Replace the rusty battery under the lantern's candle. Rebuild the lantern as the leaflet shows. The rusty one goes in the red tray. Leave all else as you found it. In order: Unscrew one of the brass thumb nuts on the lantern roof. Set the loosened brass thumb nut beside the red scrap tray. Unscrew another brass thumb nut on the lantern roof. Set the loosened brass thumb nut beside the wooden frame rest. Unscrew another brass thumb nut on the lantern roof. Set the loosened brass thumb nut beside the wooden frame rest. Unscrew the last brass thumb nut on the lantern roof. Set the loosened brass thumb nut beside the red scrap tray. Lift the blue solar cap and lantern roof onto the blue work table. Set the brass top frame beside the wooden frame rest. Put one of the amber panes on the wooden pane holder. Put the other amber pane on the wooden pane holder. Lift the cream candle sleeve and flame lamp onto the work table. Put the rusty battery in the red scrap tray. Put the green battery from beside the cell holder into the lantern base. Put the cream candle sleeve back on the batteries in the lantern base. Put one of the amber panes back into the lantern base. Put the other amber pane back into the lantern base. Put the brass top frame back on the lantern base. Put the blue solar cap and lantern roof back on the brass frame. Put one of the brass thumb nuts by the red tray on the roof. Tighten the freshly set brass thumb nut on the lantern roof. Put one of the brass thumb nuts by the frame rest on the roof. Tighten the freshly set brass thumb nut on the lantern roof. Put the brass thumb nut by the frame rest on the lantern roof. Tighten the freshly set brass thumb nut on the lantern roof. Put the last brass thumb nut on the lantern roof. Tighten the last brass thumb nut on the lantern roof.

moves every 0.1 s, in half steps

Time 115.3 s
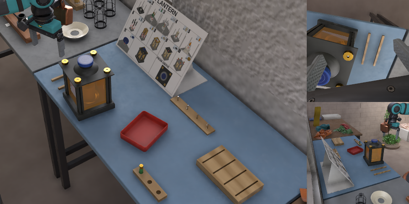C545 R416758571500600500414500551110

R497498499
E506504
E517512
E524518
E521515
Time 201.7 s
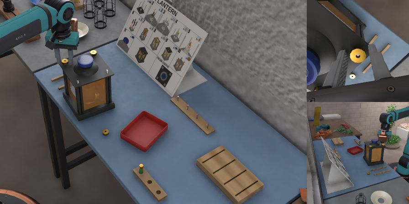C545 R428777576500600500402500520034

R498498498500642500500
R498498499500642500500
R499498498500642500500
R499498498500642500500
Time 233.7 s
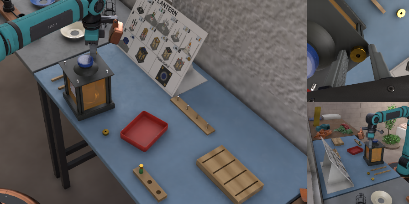C545 R454777590500600501507499600034

R498498500500640500500
R498498498500640500500
R497498499500618500500
R499498498498574501500
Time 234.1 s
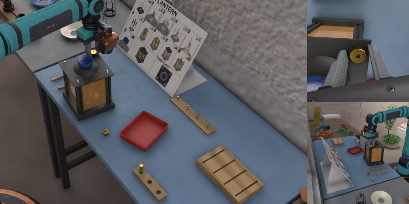C545 R454777590500600501573499568034

hold
hold
R498498499500502500500
hold
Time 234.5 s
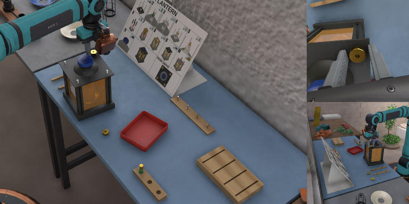C545 R454777590500600500579500562034

hold
R498496499500500500466
hold
hold
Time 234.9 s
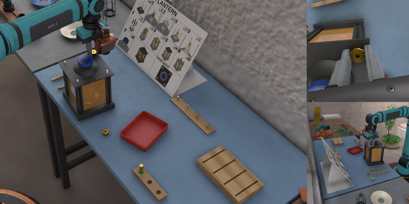C545 R454777590500600500579500562022

R498498499
R498498499500492500500
R498498499500454500500
R498498499501410498500
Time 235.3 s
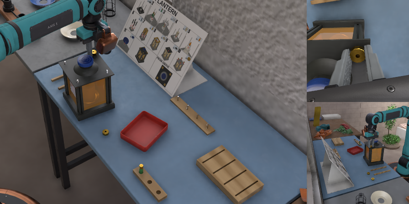C545 R454777590500600500570500571022

R499498499501376499500
R499498498502364499500
R499498498502360499500
R497498499502358499500
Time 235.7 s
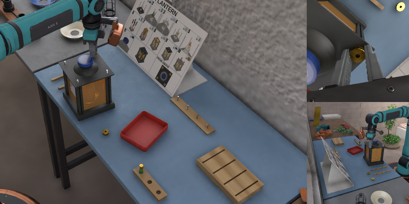C545 R454777590500600500500500600022

R498498498502358500500
R498498498500358500500
R499498497500360500500
R499498497501358498500
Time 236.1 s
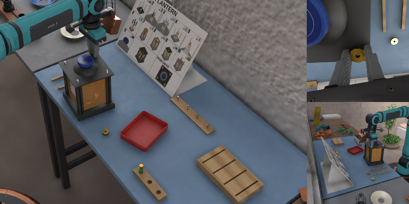C545 R454777590500600500427500569022

R498498499501358498500
R499498498502358499500
R499498498500360500500
R500498498500360500500
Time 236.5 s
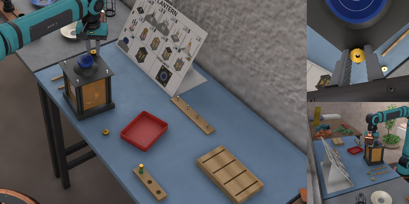C545 R454777590500600500400500494022

R498498498500358500500
R498498498500358500500
R499498497500358500500
R499498497500358500500
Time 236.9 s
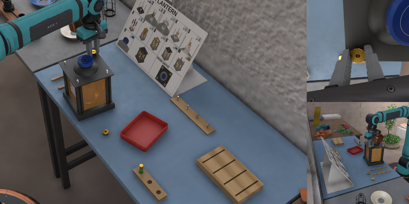C545 R453777590500600500436500423022

R500498497500358500500
R501498497500358500500
R499498498500360500500
R500498498500360498500
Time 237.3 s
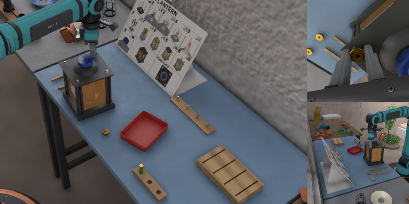C545 R453777590500600500512500401022

R500498498500364498500
R500498498500398498500
hold
hold
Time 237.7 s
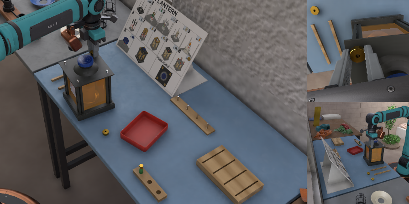C545 R453777590500600500561500421022

hold
hold
hold
R498498499500500500512
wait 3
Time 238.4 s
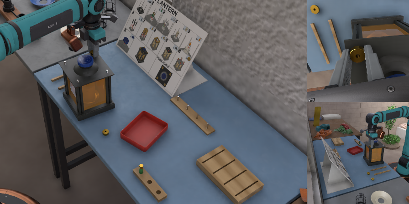C545 R453777590500600500562500422022

hold
hold
R498498499501520498500
R498496499500564500500
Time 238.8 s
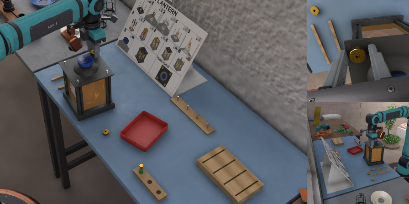C545 R454777590500600500558500418034

R498496499500606500500
R498496499500630500500
R499498497500638500500
R498498498500640500500
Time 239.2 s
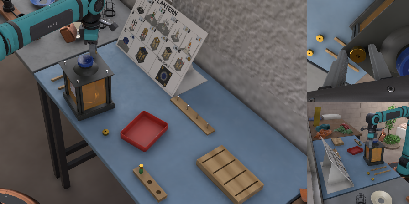C545 R454777590500600500489500401034

R500498498500642500500
R500498498500642500500
R497498499502642499500
R497498500502642499500
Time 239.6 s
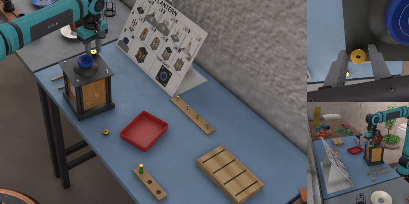C545 R454777590500600500420500440034

R499498499501642499500
R498498499500642500500
R499498497500642500500
R498498498500640500500
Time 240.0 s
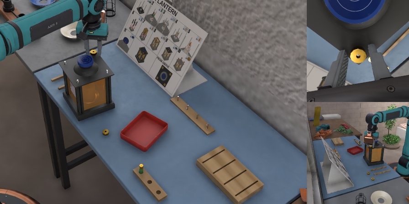C545 R454777590500600500402500517034

R498496498502640500500
R498496499502640499500
R497496499500642500500
R497498500500642500500
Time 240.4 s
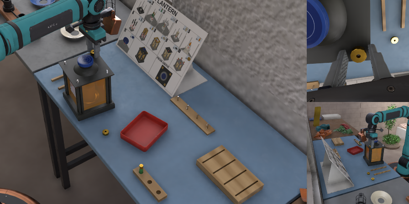C545 R454776590500600501436500577034

R498498499500642500500
R498498499500642500500
R499498498500642500500
R498498500500642500500
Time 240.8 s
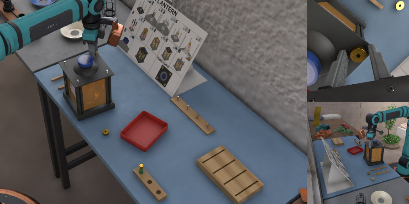C545 R454777590500600501523499597034

R498498500500640500500
R497498499500624500500
R499498498498582501500
hold
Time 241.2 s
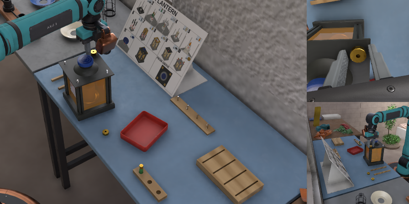C545 R454777590500600500577500564034

R498498499500512500500
R498498499
hold
R498496499500500500466
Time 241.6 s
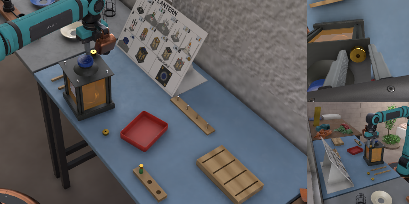C545 R454777590500600500579500562034

hold
hold
hold
R498498499500496500500
R498498499500462500500
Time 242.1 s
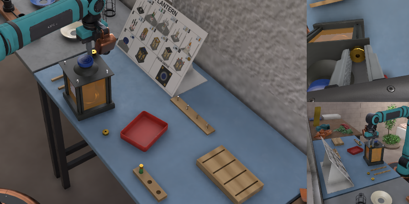C545 R454777590500600500578500562022

R498498499500420500500
R498496499500382500500
R499496499500366500500
R497496499500362500500
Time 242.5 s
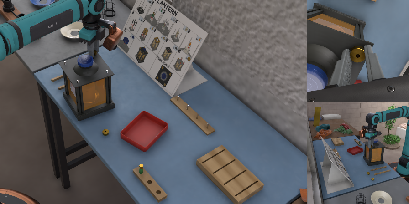C545 R454777590500600500534500594022

R497496499500360500500
R498496498500360500500
R498496498500360500500
R499496498501360498500
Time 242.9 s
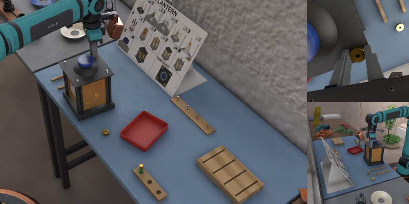C545 R454777590500600500456500590022

R497496496501360498500
R497496498501358498500
R497496497500358500500
R498496497500360500500
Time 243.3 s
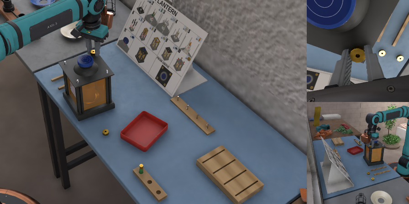C545 R454777590500600500405500530022

R499496496500360500500
R500494496500360500500
R498494498500360500500
R499494497500360500500
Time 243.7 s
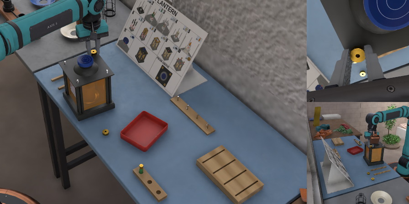C545 R453776590500600501412500452022

R499494497500360500500
R500494497498360499500
R500494497499366498500
R499494498500404500500
